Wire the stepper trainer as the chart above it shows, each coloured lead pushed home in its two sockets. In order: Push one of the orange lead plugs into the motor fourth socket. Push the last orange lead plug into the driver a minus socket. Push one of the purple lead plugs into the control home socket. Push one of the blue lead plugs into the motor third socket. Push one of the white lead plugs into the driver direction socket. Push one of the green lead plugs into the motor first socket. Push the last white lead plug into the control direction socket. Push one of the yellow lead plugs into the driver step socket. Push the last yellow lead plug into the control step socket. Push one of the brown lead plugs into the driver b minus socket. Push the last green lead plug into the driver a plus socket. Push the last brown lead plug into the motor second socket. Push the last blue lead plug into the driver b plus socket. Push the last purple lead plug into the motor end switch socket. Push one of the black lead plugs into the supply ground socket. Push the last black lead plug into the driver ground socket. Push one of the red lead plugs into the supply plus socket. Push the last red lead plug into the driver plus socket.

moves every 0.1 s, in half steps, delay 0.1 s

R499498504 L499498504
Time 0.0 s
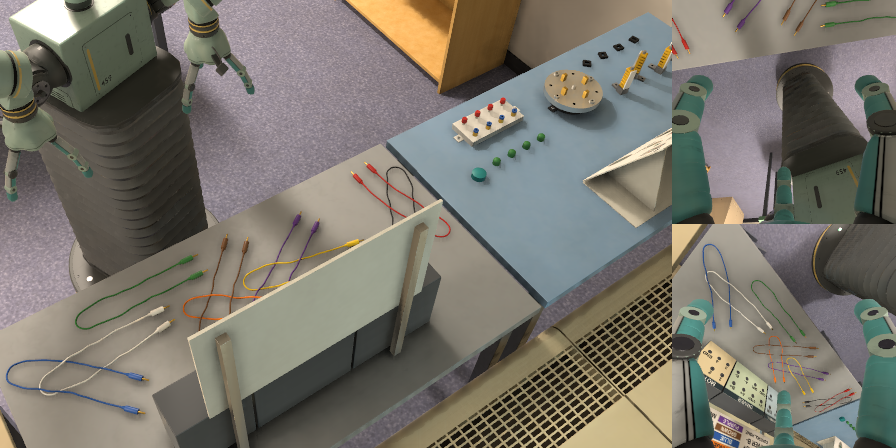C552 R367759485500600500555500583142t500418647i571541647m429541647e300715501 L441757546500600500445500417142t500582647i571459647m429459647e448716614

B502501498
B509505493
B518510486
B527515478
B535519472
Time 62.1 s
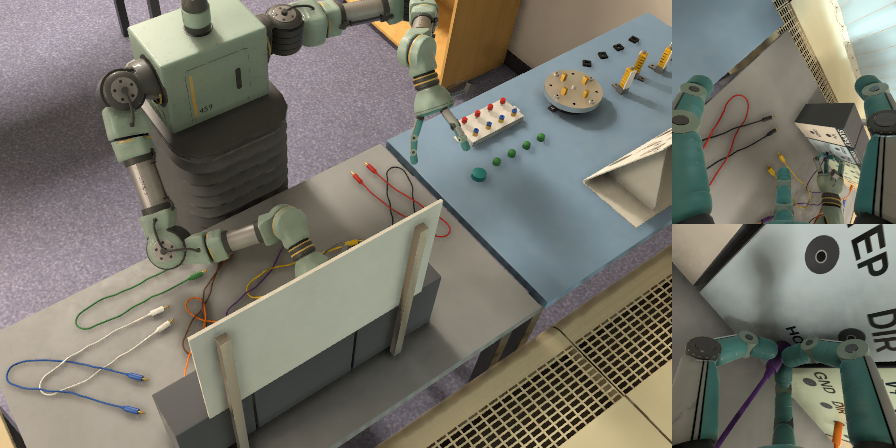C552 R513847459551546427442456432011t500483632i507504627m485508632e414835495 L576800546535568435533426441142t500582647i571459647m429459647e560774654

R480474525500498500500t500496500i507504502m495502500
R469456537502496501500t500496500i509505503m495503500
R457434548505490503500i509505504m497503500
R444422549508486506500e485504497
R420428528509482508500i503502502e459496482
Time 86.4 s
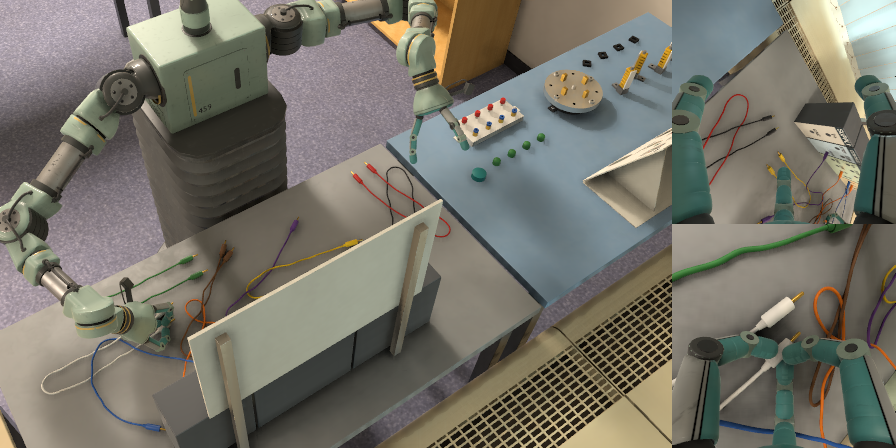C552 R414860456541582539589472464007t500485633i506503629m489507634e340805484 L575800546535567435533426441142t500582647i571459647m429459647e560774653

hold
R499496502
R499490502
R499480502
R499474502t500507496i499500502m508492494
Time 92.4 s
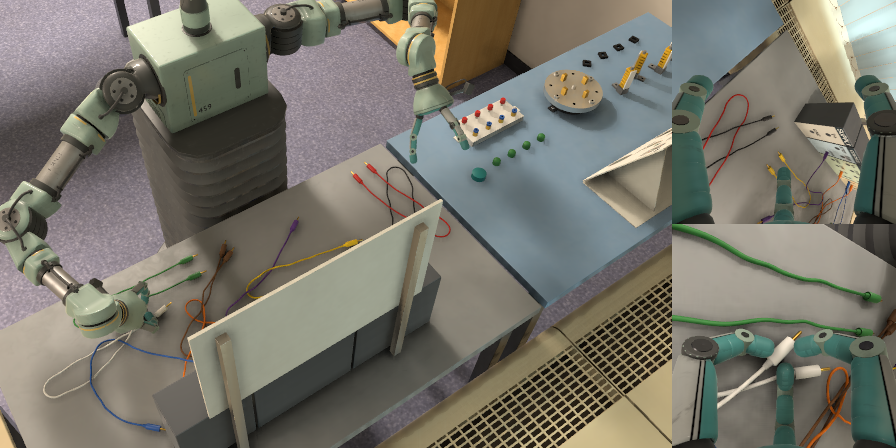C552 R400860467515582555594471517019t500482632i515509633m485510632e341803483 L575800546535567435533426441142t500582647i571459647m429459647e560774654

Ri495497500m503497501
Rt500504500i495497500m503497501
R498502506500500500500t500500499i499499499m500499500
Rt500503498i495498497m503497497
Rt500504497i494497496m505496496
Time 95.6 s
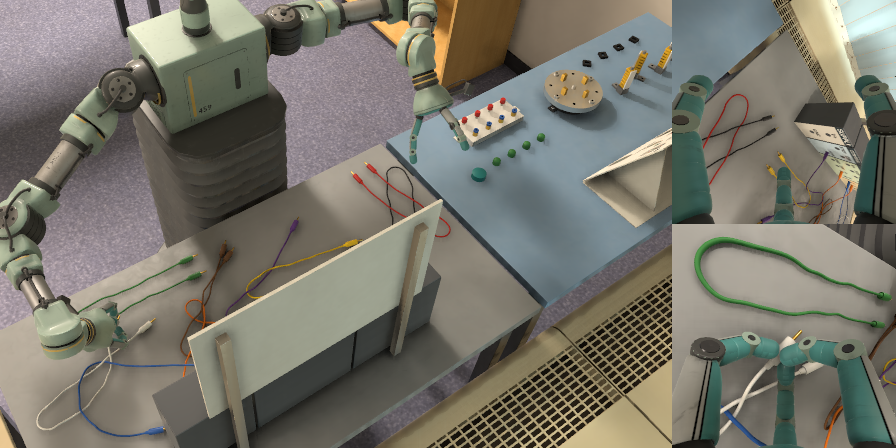C552 R386858453515582556594471517005t500486634i505502628m489509634e342800481 L575800546535567435533426441142t500582647i571459647m429459647e560774654

Rt500499500i501500500m499500500
R499500502t500498500i502501500m498501500
Rt500496500i504502500m496502500
Rt500495500i504503500m495502500
Rt500493499i510506502m493503499
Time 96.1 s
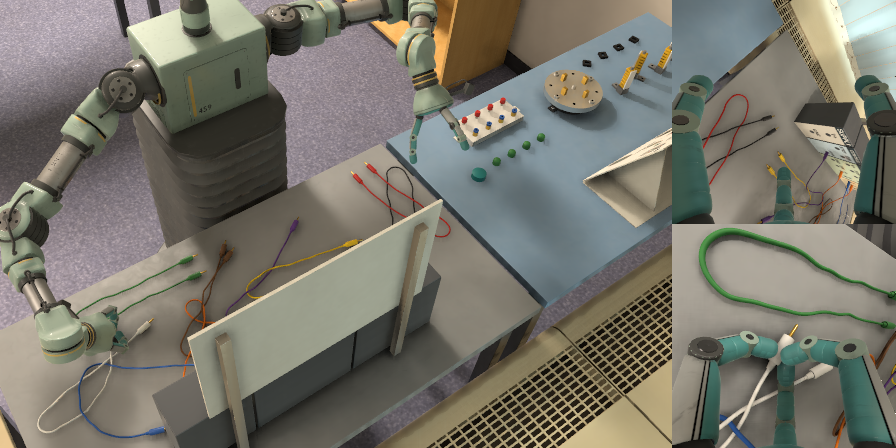C552 R385860453515582555594471517011t500483634i507503628m487510634e342801481 L575800546535567435533426441142t500582647i571459647m429459647e560774654

Rt500496499i510506503m495501499
Ri508505503
hold
hold
Ri501501501m500499500
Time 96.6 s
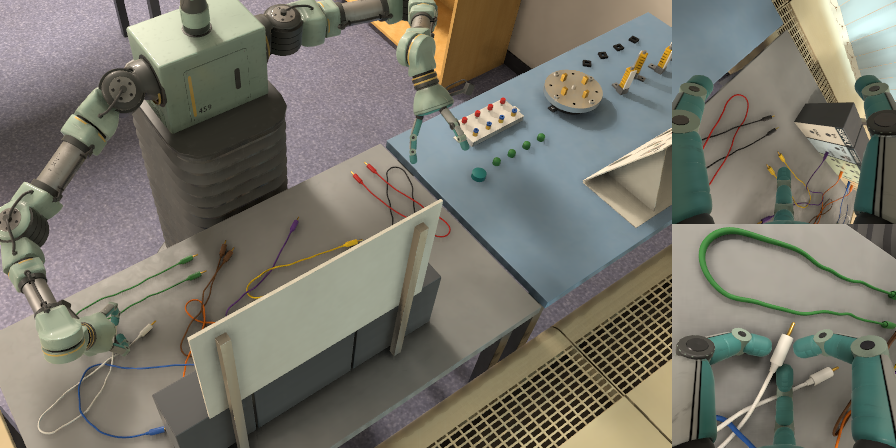C552 R385860453515582555594471517026t500478632i517510632m482511633e342801481 L575800546535567435533426441142t500582647i571459647m429459647e560774654

Ri501501501
hold
R499496502
R496482502t500500501
R492468502
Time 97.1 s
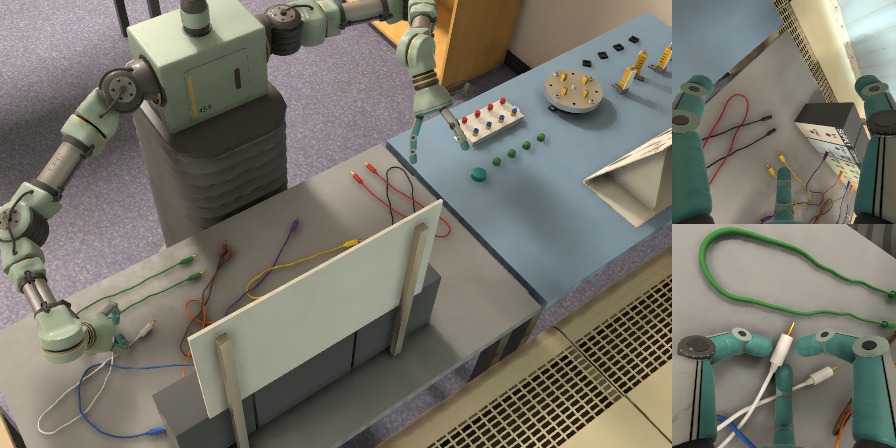C552 R385860453515582555594471517027t500478632i518510632m482511633e342801481 L575800546535567435533426441142t500582647i571459647m429459647e560774654

R480460501
R472462502
R476474503t500500499
hold
R496496502
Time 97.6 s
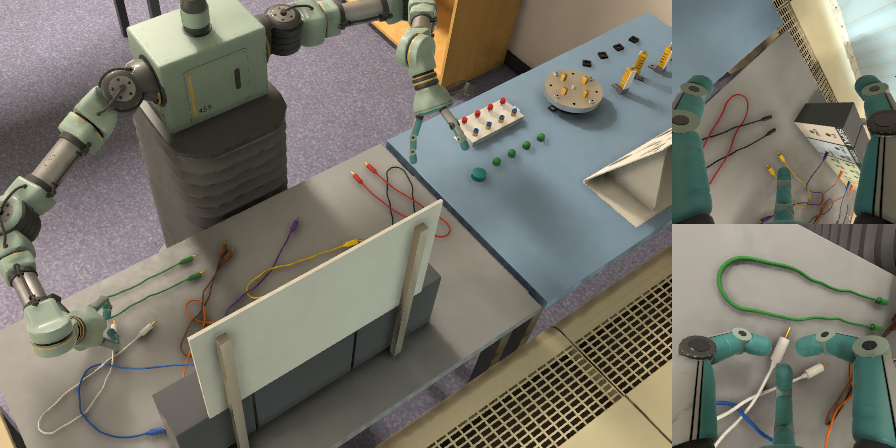C552 R381853452515582555594471517026t500478633i518511632m482511633e339796482 L575800546535567435533426441142t500582647i571459647m429459647e560774654

hold
hold
R505502503500486500500
R511504505500472500500
R518508505500462500500
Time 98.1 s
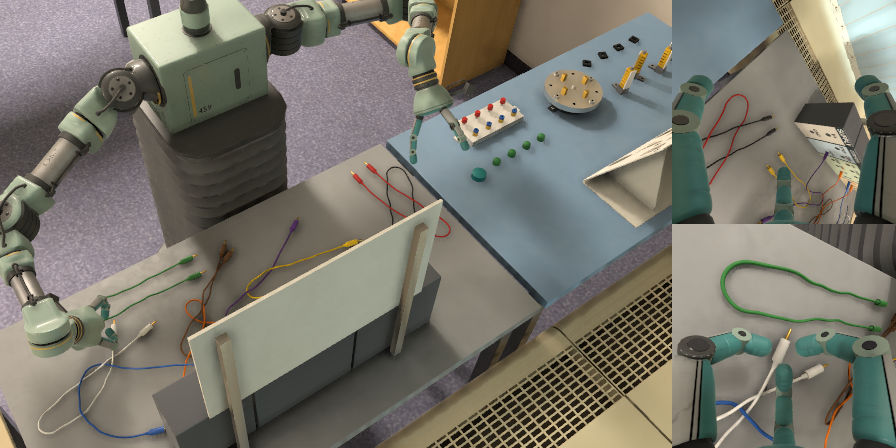C552 R381854453513582556593471521027t500478632i518511632m482511633e341797481 L575800546535567435533426441142t500582647i571459647m429459647e560774654

R518508505500460500500e541506480
R517510507500460500500e539500478
R513512506500460500500e535494481
R511516505500462500500e534496482
R507518505500464500500e532500486
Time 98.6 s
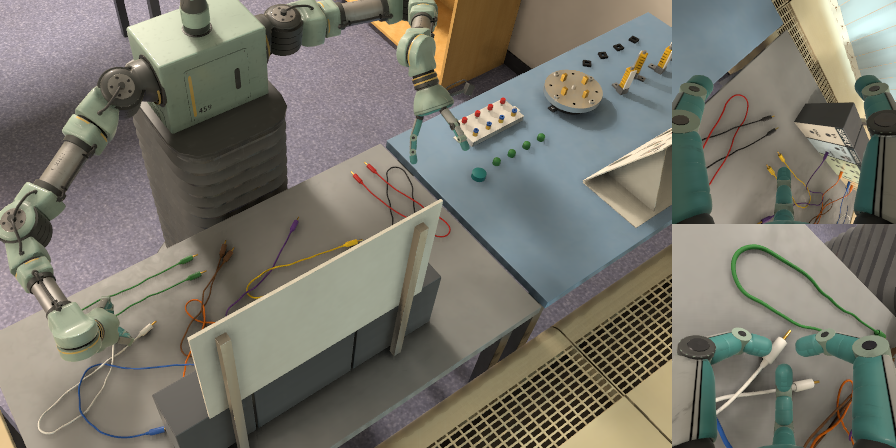C552 R385856453495582557582471549027t500478632i518511632m482511633e348797477 L575800546535567435533426441142t500582647i571459647m429459647e560774654

R503520502500476500500e526508491
R501520503e517512497
R499516502
hold
hold
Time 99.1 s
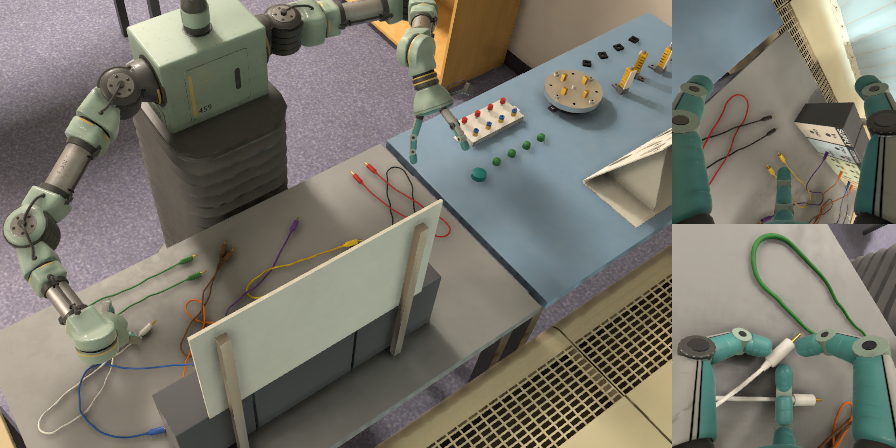C552 R385860453487582556575471559026t500479632i518511632m482511633e351798476 L575800546535567435533426441142t500582647i571459647m429459647e560774654

Rt500504501i496498500m504497500
hold
Rt500504501i496497500m504497500
Rt500504501i496497500m504497500
Ri496497500m504497500
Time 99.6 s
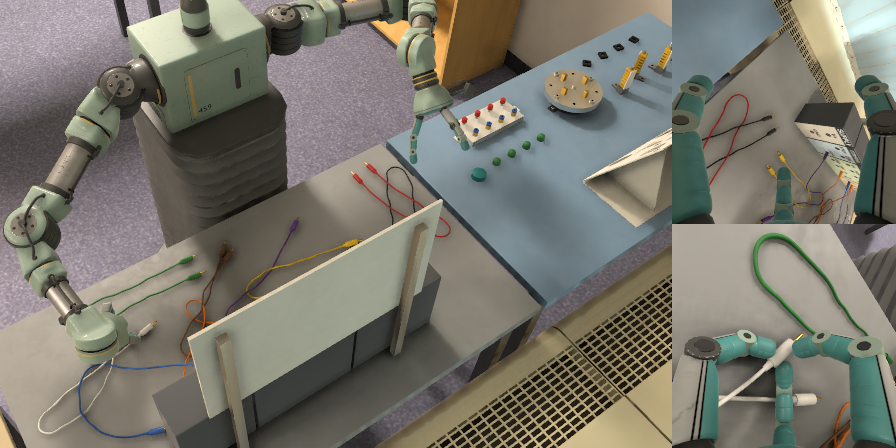C552 R385861453487582556575472559018t500483632i515509633m486509633e351798476 L575800546535567435533426441142t500582647i571459647m429459647e560774654

Rt500501500i495498500m504497500
Ri498499499m502499499
Rt500503497i496498497m504497496
hold
hold
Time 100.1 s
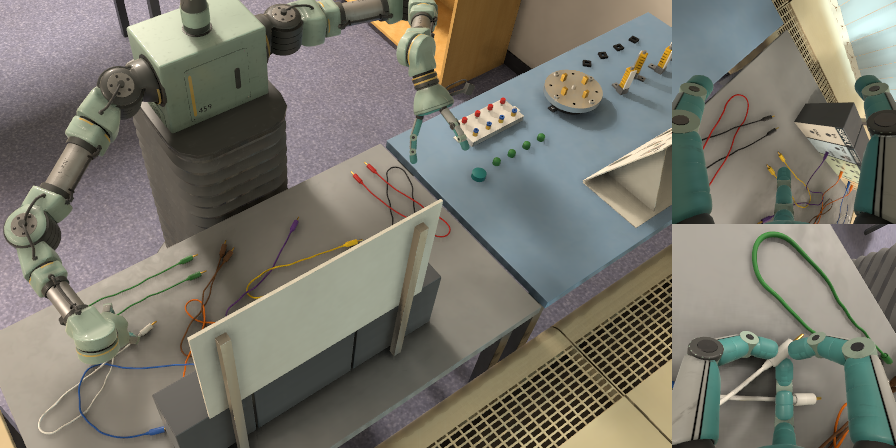C552 R385861453487582556575471559012t500485632i511506632m488507633e351798476 L575800546535567435533426441142t500582647i571459647m429459647e560774654

R499498504m504496497
R499492504t500503498m505496496
R498484503t500504498m506495495
R499474502
R499474502t500503499i500500501m504495497
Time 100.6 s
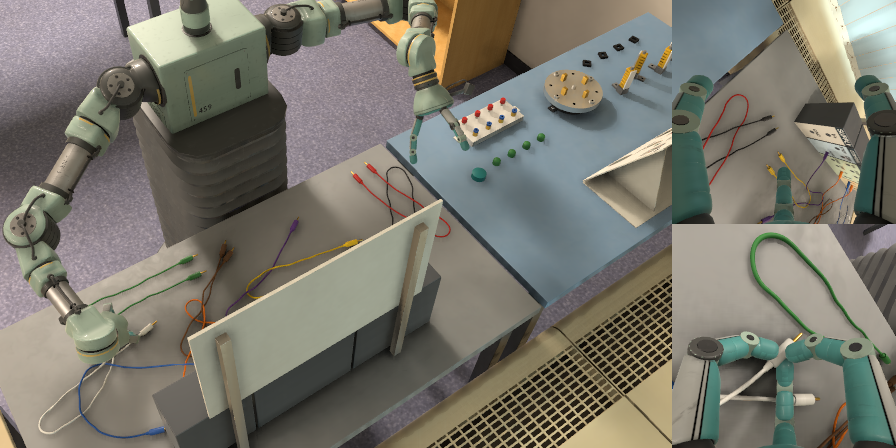C552 R385860454487582556575471559010t500485632i509505630m489508632e351798476 L575800546535567435533426441142t500582647i571459647m429459647e560774654

Rm504495496
hold
Rt500503498
hold
hold
